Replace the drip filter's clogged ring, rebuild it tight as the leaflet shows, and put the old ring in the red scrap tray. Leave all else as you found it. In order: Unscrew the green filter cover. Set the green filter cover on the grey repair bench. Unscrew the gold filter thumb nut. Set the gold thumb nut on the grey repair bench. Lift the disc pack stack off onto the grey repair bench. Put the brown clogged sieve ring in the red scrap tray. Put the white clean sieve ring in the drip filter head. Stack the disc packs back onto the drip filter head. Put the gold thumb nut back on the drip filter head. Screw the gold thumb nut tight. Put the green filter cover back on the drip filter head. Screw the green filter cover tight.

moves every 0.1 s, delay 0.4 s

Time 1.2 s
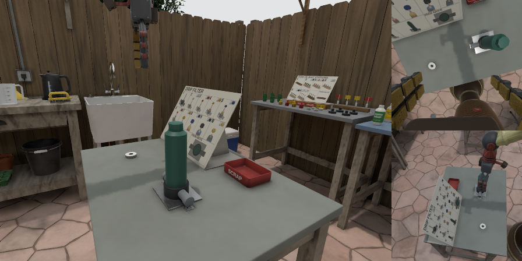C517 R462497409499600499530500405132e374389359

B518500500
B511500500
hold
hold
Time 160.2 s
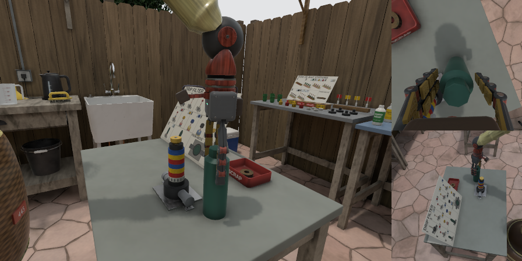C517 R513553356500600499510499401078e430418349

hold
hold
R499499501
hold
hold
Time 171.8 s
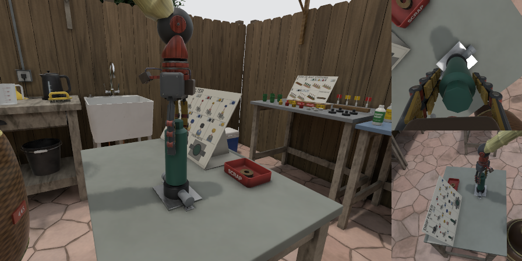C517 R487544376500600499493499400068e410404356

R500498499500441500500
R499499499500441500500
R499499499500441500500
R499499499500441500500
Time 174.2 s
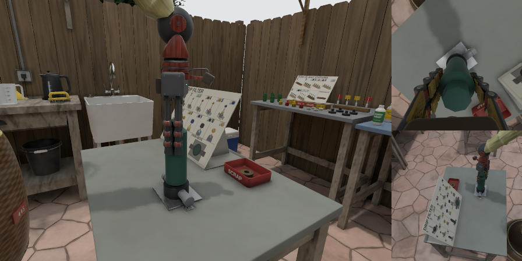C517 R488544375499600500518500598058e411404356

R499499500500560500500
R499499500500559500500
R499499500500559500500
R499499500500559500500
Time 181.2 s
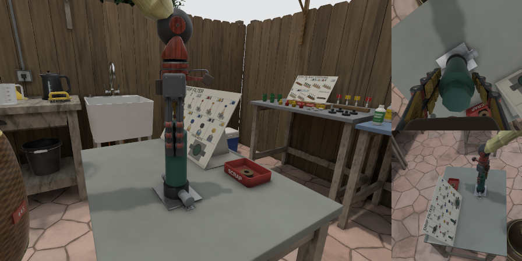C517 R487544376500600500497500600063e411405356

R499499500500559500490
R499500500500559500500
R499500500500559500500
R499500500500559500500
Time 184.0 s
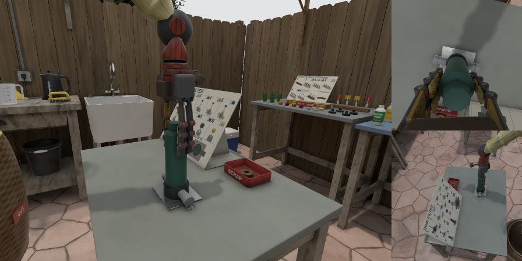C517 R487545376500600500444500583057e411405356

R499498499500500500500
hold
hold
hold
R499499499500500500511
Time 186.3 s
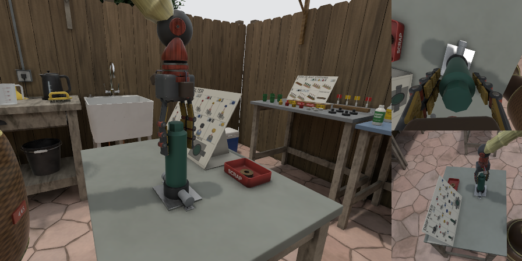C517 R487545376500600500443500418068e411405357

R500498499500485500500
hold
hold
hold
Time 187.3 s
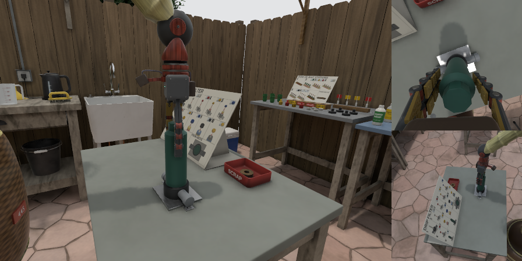C517 R487545376500600500523500403068e411405357

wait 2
R499498499500501500460
R499498499500501500460
R499498499500500500460
R499499499500502500500
R499499499500517500460
R499499499500534500460
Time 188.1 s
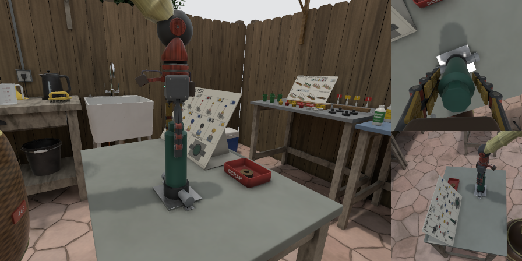C517 R487545375500600500522500402068e411405356

R500499499500543500490
R500499499500545500490
R500500499500545499490
R500500499500543499500
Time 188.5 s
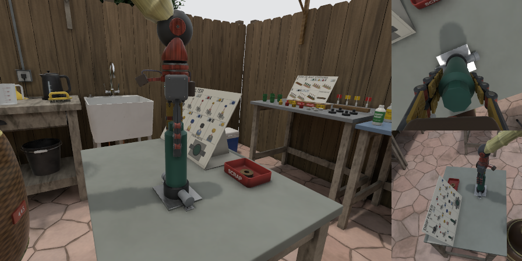C517 R487545375499600500514500401058e411405356

R500500499500535500500
R500500499500526500500
R499500499500521500500
R499500499500520500500
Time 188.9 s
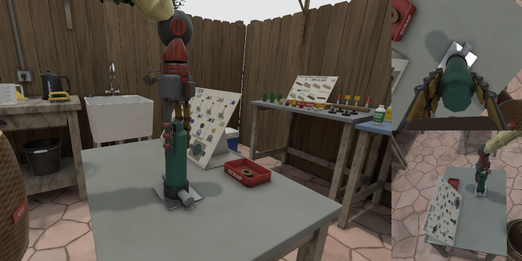C517 R487545376499600500453499412057e411405356

R499500499500520500500
R499500499500519500500
R499500499500515500500
R499499499500511500500
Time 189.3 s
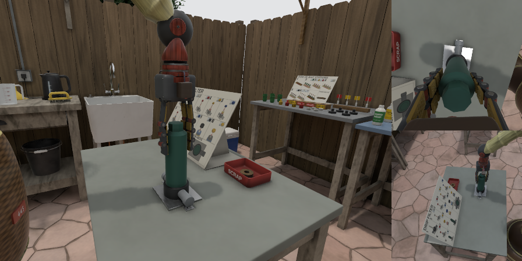C517 R487545376499600500422499438057e411405357

R499499499500508500500
R499499499500507500500
R500499498500508500500
R499498499500499500500
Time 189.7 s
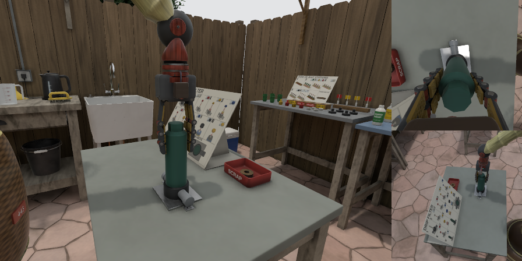C517 R487545376499600500408499460057e411405357

hold
hold
hold
hold
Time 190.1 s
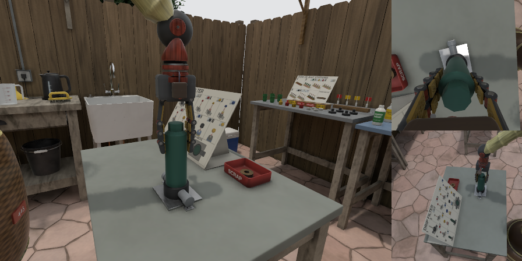C517 R487545376499600500406499466057e411405357

R499498498500503500500
R499498498500506500500
R499498498500506500500
R499498498500504500500
hold
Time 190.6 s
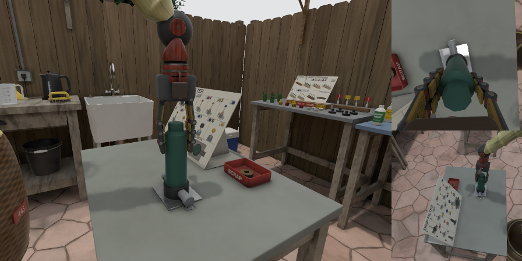C517 R487545376499600500406499465057e411405357

hold
R499498498500504500533
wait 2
R499498498500503500500
hold
R500497498
R500488499
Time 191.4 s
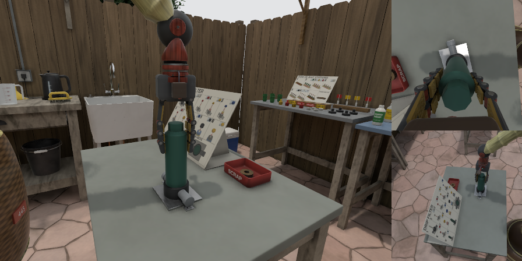C517 R487545376499600500405499468057e411405357

R500477499500498500500
R500460499500481499500
R498448499500464500500
R497438499500454500500
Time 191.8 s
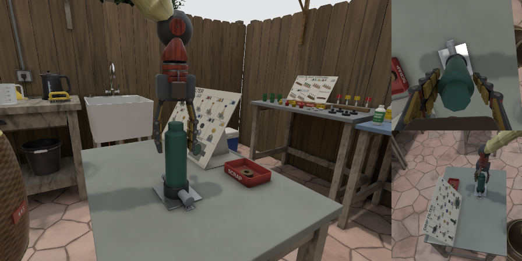C517 R487545376499600500405499470074e411405356

R494437498500451501500
R485443495500451501500
R474452492500451501500
R461470488499452501500
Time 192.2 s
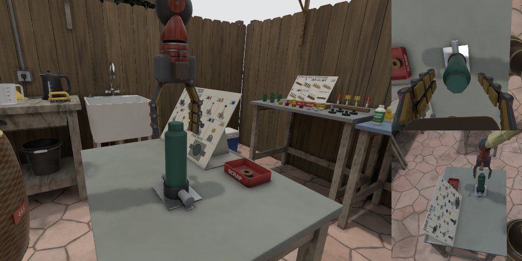C517 R487531376500600500415500448090e404399355

R455486487499453500500
R461500489500462501500
R472504492500473501500
R487504495500486501500
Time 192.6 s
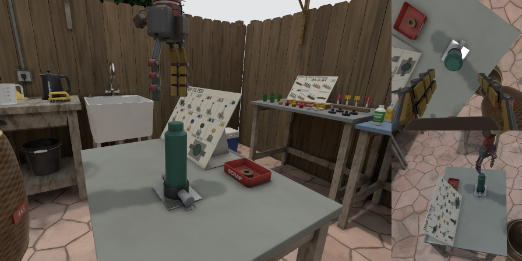C517 R482509374500600500467500406090e390390351

hold
R499499499
hold
hold
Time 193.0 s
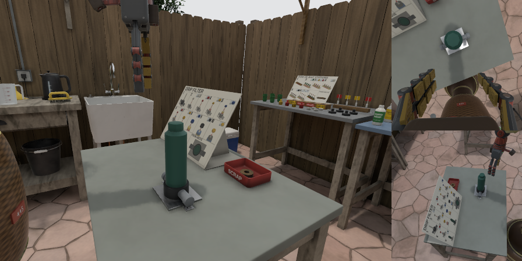C517 R467506370500600500520500402090e377386348

hold
hold
hold
hold
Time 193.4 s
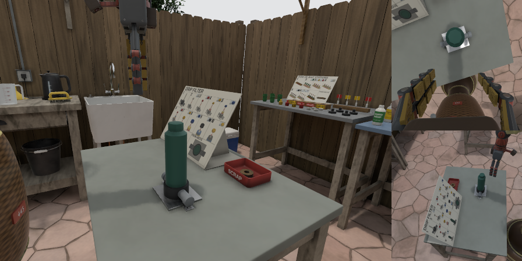C517 R466507370500600500525500403090e376386347

hold
hold
hold
hold
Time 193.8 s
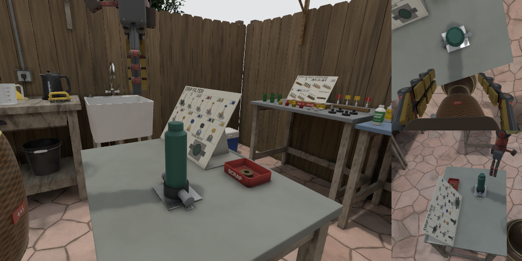C517 R466507370500600500524500403090e376386347

hold
hold
hold
hold
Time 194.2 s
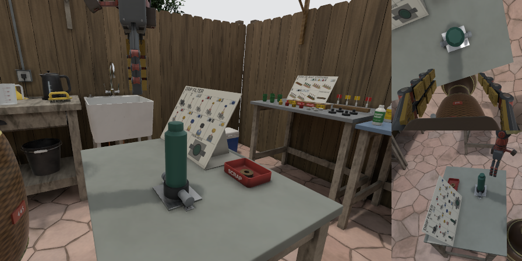C517 R466507370500600500524500403090e376386347

done
